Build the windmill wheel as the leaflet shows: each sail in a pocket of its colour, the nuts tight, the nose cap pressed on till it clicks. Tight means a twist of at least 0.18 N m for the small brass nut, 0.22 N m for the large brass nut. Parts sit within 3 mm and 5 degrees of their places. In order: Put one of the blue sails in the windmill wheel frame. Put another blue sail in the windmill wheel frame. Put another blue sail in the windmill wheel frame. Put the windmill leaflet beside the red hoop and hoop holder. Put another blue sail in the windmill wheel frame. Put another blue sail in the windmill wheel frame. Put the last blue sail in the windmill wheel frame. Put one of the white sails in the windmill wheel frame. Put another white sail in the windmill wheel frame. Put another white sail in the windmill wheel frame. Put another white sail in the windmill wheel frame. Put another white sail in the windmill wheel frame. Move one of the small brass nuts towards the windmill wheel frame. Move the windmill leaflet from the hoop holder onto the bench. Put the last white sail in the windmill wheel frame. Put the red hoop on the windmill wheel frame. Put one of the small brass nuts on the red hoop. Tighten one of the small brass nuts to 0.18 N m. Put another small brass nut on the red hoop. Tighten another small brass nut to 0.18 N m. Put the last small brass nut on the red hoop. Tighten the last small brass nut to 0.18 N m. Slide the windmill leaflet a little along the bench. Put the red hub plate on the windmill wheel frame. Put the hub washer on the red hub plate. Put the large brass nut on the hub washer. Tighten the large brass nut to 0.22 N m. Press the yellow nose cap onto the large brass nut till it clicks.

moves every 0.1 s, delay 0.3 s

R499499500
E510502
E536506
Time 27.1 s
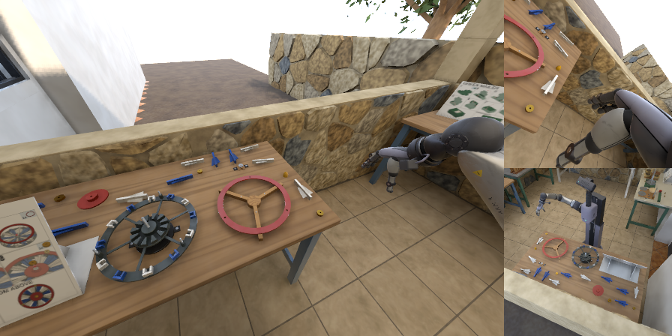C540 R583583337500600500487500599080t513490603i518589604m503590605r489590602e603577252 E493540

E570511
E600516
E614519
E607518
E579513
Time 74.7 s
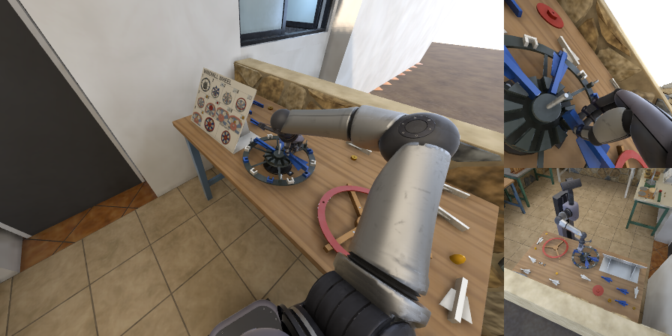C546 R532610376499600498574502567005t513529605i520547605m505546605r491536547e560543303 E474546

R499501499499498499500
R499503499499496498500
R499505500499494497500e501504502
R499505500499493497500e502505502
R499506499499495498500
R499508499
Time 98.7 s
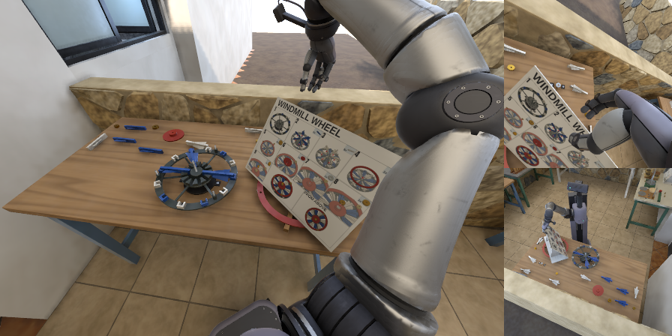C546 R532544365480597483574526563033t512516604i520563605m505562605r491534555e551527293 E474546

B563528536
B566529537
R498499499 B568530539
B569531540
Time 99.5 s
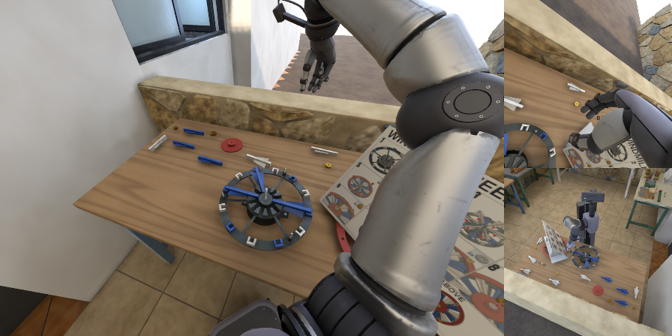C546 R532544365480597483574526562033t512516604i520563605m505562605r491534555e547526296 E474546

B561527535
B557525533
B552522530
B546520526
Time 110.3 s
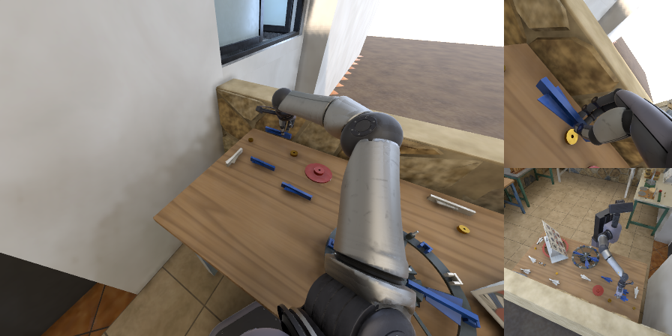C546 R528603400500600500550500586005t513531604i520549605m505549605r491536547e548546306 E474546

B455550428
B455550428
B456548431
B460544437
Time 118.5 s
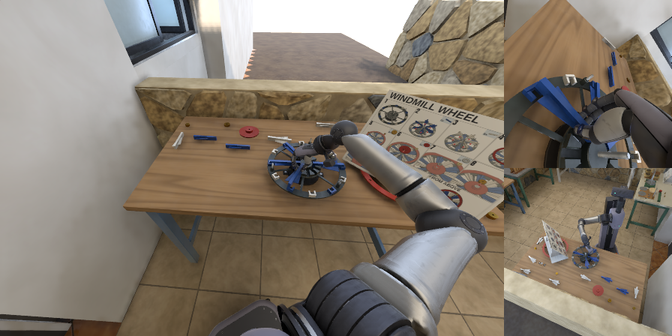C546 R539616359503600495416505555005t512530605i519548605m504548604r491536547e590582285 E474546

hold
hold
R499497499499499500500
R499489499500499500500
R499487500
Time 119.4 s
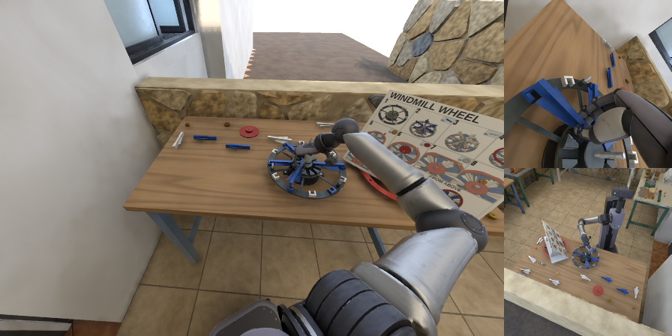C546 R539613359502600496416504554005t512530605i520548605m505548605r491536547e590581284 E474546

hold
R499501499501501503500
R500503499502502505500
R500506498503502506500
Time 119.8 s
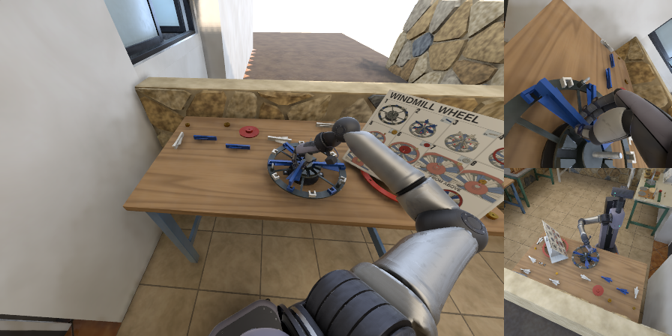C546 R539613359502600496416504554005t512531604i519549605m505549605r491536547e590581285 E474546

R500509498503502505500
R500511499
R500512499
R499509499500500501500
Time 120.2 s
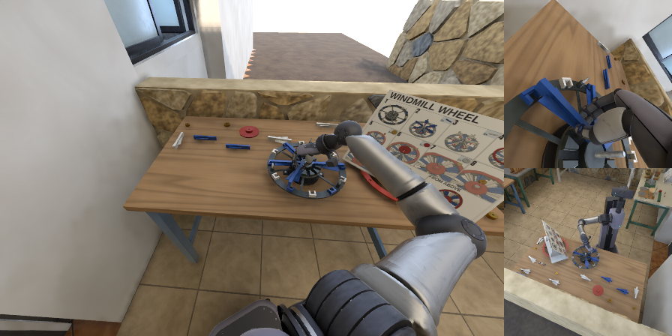C546 R539614359496600498417498556005t512531604i519549605m505549605r491536547e591585282 E474546

hold
hold
hold
R500497500t503514495i500494498
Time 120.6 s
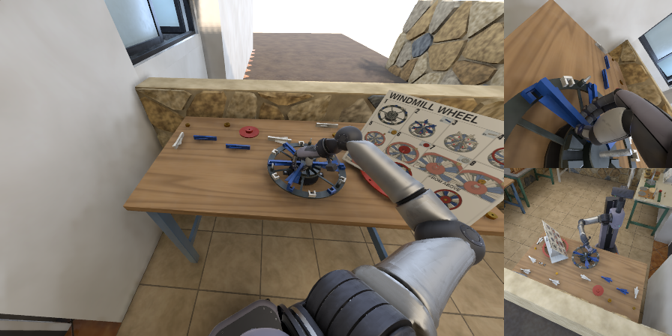C546 R540616359495600500418496556005t511531604i519548605m505549605r491536547e591587282 E474546

R500488499500500499500
R499486499
hold
hold
hold
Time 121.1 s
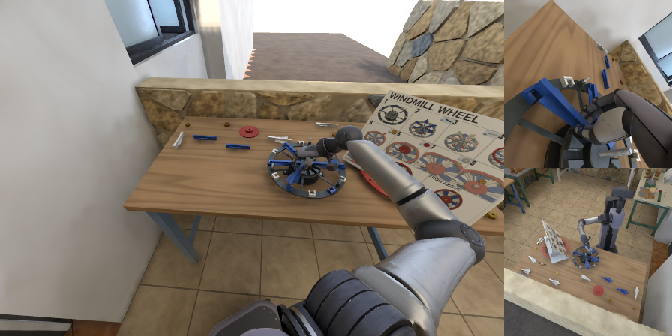C546 R540615359495600499418496556005t512531604i520549605m505549605r491536547e591587281 E474546

hold
R500505501499500501500
R500511501498500501500
R500516501498500501500
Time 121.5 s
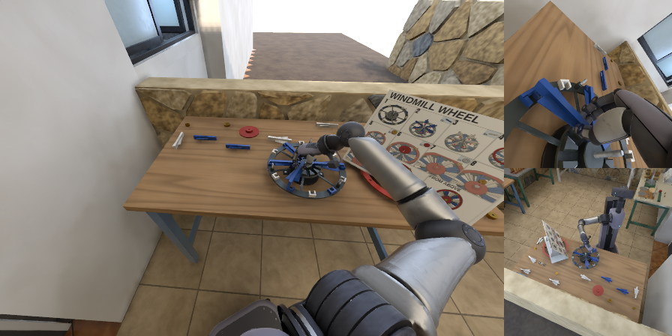C546 R539613359495600500418496556005t512531604i520549605m505549605r491536547e591586282 E474546

R500515501
R500510500
hold
R500508500
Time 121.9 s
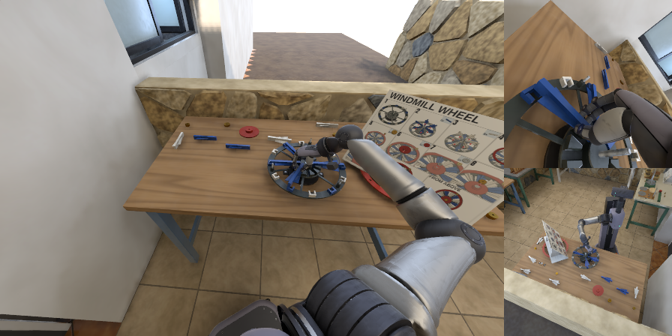C546 R540616359494600498418496556005t512531604i520548605m505549605r491536547e591586282 E474546

hold
hold
R500497500499500500500
R500488499500500500500
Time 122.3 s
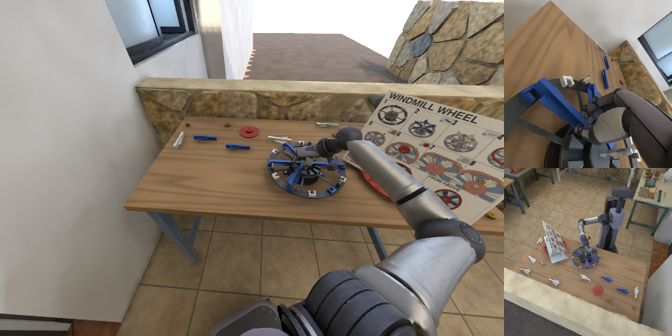C546 R540616360493600499418495556005t512531604i520548604m505549605r491536547e591586282 E474546

R500486499
hold
hold
hold
hold
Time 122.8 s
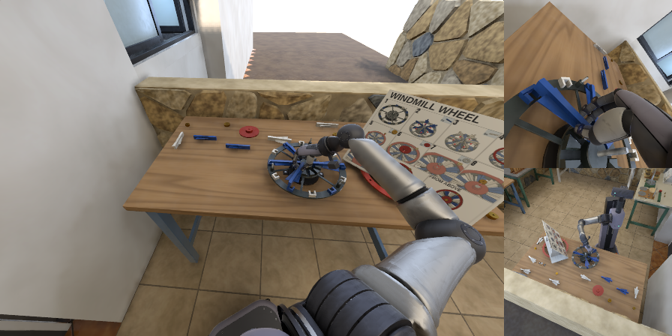C546 R540613359493600498418495556005t512531604i520549605m505549605r491536547e591586281 E474546

R502501500499500501500
R505502499498500501500
R505505499
R503508499
R501509500
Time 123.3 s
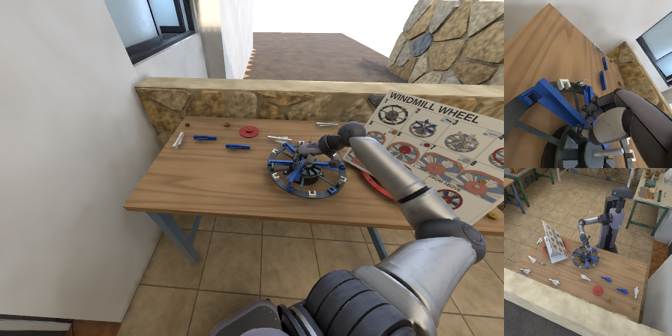C546 R540613359493600499418495556005t512531604i520549605m505549605r491536547e591586282 E474546

R500509500
R499509500
R499509499
hold
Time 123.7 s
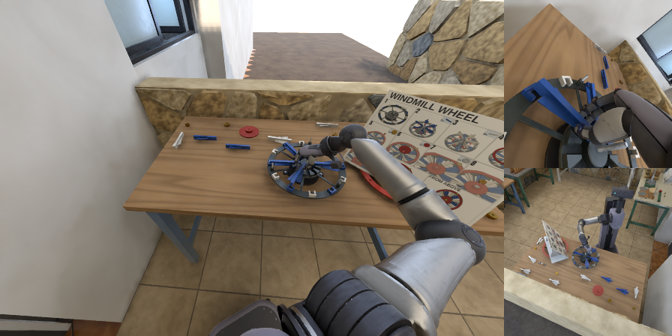C546 R541615359492600497418495557005t512531604i520549605m505549605r491536547e591587281 E474546

hold
hold
R499502500t501507498i499496499m500496499
R499503500t501500500i500499500m500499500
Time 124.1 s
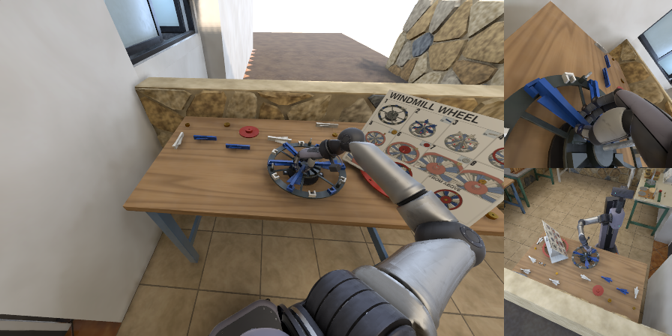C546 R541618359492600497418495557005t512531604i520549605m505549605r491536547e591587281 E474546

Rt500498500i500502500m500502500
Rt500497500i500503500m500503500
Rt500496500i500504500m500504500
R499501500t500490500i500508500m500509500r500499502
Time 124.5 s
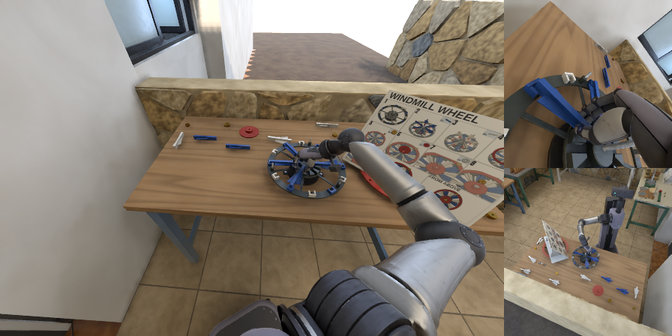C546 R541618359492600497418495557006t512530604i520549605m505549605r491536547e591587281 E474546

R499494499t500481500i500513500m500517500r500499504
R499484499t500479500i500510500m500517499r500498505
R500473499t501483500m500509500r500499505
R499467499t500497500i499502500m501500500r500499504
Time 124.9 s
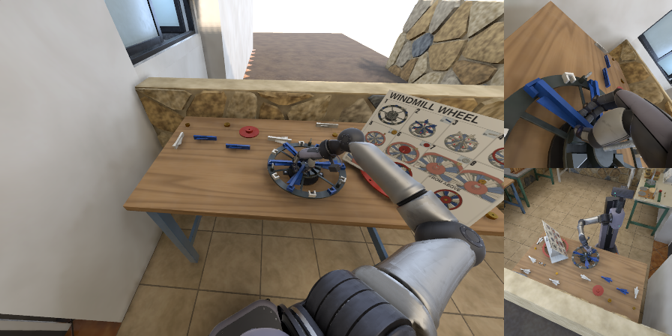C546 R541618359492600497418495557016t512527603i521556605m505555605r491535548e591587281 E474546

R499474500t500503501r500500503
hold
Rt500503500
Rt500502500
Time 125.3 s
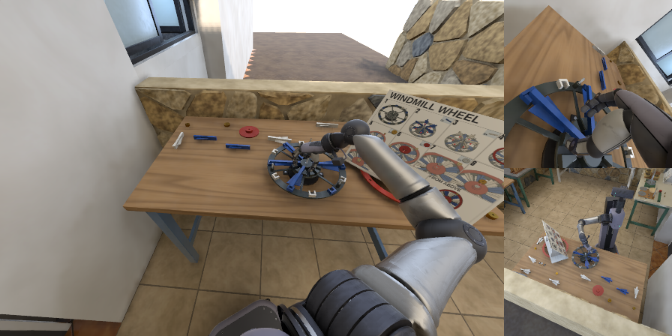C546 R541610359492600497418495557043t513509604i520564605m505567605r491534554e591586282 E474546

R499499499
hold
B502502498
B509507494
B518516487
B528524480
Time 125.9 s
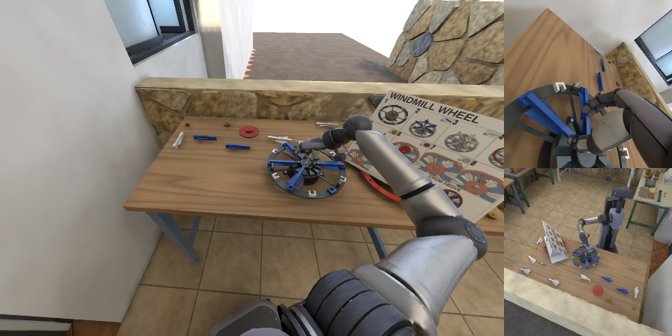C546 R541608359492600497418495557038t513514604i520564605m506565605r491534555e591585282 E474546

B536532474
B543537469
B548541465
B551543463
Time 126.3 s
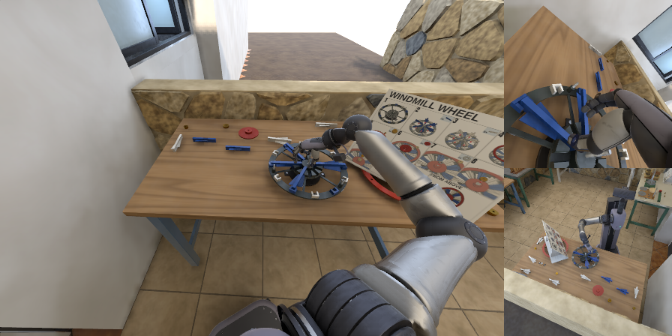C546 R541608359492600497418495557038t513514604i520564605m506565605r491534555e588584283 E474546

B552544463
B550542464
B547539466
B541535470
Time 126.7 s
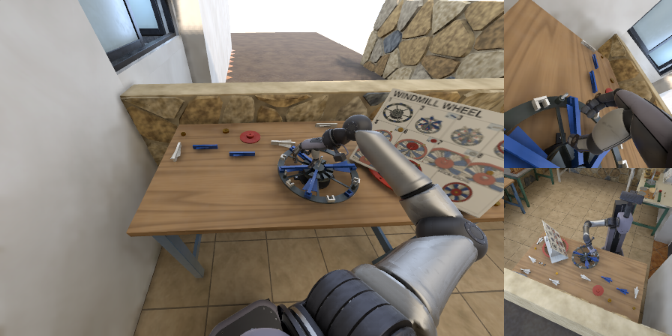C546 R541608359492600497418495557038t513514604i520564605m506565605r491534555e588585283 E474546

B534530475
B525522482
B516514489
hold
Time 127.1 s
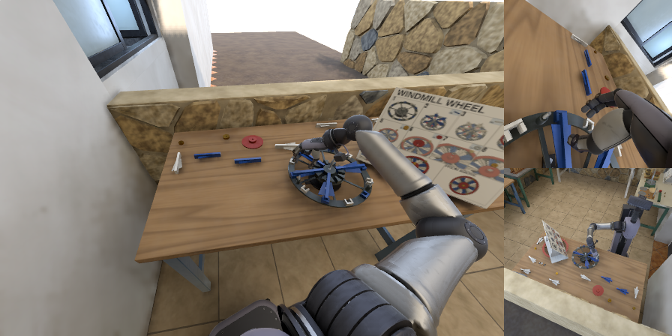C546 R542608359492600497418495557038t513514604i520564605m506565605r491534555e590585282 E474546

hold
hold
hold
hold
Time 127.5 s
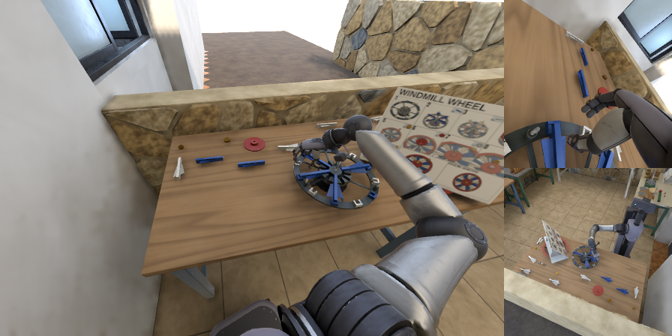C546 R542608359492600497418495557038t513514604i520564605m506565605r491534555e592585282 E474546

hold
hold
R498499500500501500500
R489499506500506499500
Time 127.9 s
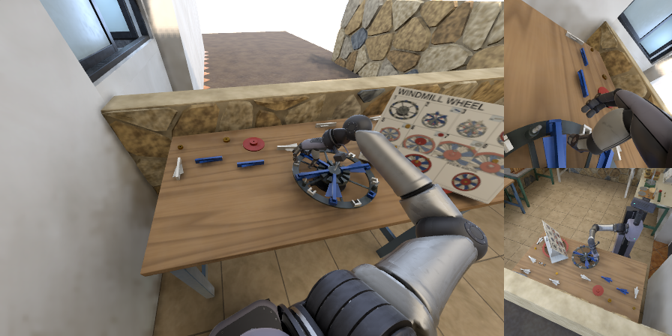C546 R541608359492600497418495557038t513514604i520564605m506565605r491534555e591585282 E474546

R478499513500512499500
R468500520501518498500
R461499523501521498500
R458500525501523498500
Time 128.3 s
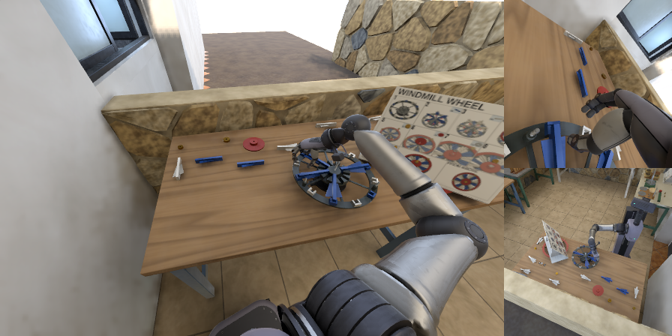C546 R539608360492600497421496561038t513514604i520564605m506565605r491534555e590583284 E474546

R457499526501524498500
R457500527501524497500
R457499527501524497500
R457500527501525498500
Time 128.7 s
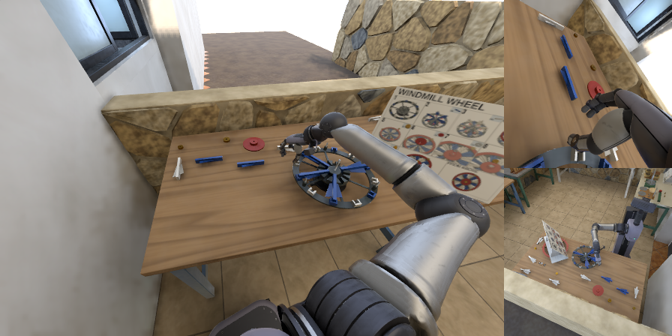C546 R526608368495600499438498579038t513514604i520564605m506565605r491534555e586571291 E474546

R457503526500525498500
R458510525500524498500
R461518524500522498500
R470527518501516498500
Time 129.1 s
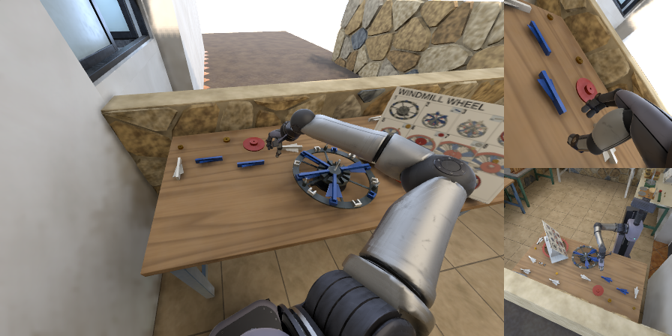C546 R515608376498600500459499591038t513514604i520564605m506565605r491534555e577560298 E474546

R480532512501510499500e471504518
R490525505501505500500
hold
hold
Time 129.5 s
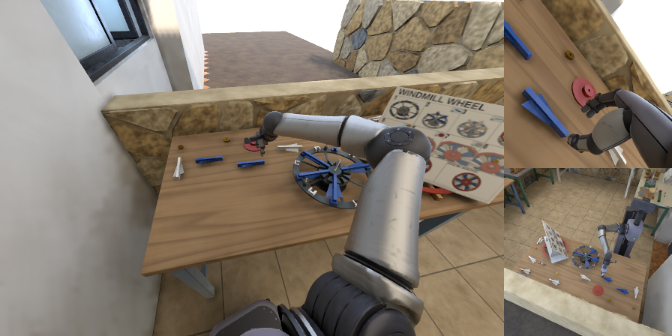C546 R503614384500600500481500598038t513514604i520564605m506565605r491534555e560552308 E474546

hold
hold
hold
hold
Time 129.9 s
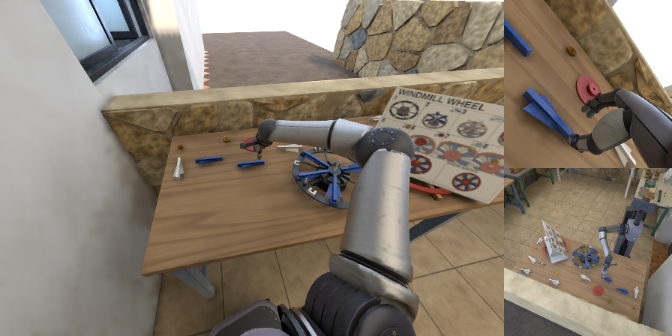C546 R501620385500600500484500599038t513514604i520564605m506565605r491534555e557554310 E474546

R500499499
R500499498
hold
hold
R500499499
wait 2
R500511499t500505500i500496500m500496500
R500522500
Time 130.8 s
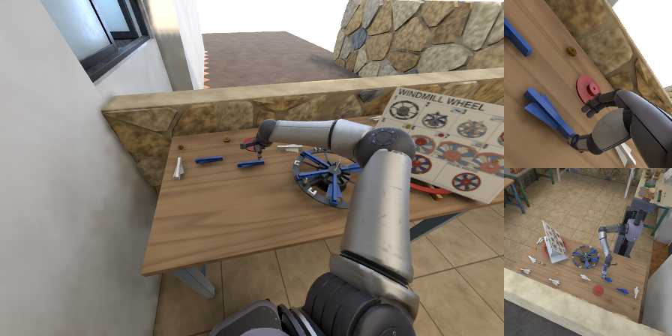C546 R502620385500600500484500599038t513514604i520564605m506565605r491534555e557554310 E474546

R500530500i500496500m500496500
R499528500t500504500i500496500m500496500
R499519499t500504500i500496500m500496500
R499509499500501500500t500504500i500496500m500496500
Rt500504500i500496500m500496500
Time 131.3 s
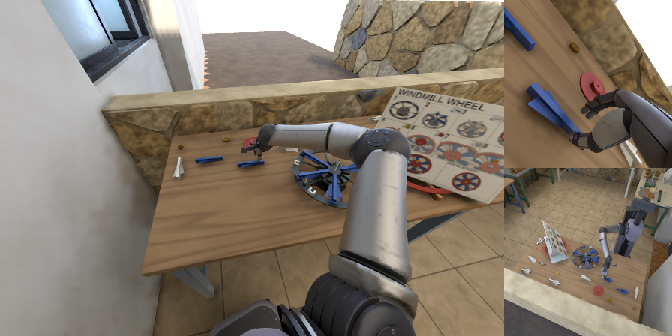C546 R502625385500600500484500599030t513518604i520560605m506561605r491534555e556555311 E474546

Rt500504500i500496500m500496500
Rt500504500i500496500m500496500
Rt500504500i500496500m500496500
Rt500504500i500496500m500496500
